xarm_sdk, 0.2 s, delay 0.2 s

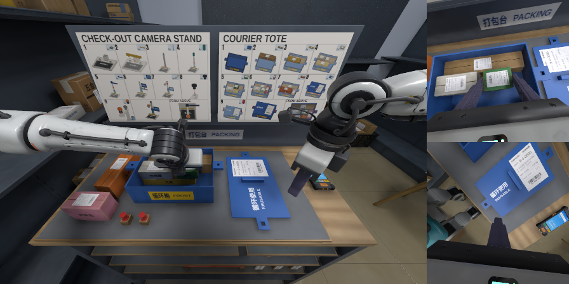R 378 -218 167, 1 0 -100, 68 -73 0, 0. L 521 98 97, 53 1 -85, 1 -100 0, 81. Base. Head 0 38. Camera 156 0 506, 79 0 -62, 0 -100 0
right.set_servo_cartesian([378.1, -217.7, 167.4, 179.8, -0.2, 43.2])
right.set_gripper_position(0)
left.set_servo_cartesian([521.2, 97.6, 97.2, -180.0, -31.8, 0.7])
left.set_gripper_position(538)
base.move(0.0, 0.0, 0.0)
head.move(0.1, 38.1)

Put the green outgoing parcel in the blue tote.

right.set_servo_cartesian([377.9, -218.0, 167.1, 179.8, -0.2, 43.2])
left.set_servo_cartesian([525.2, 97.7, 93.2, -180.0, -31.8, 0.2])
left.set_gripper_position(637)
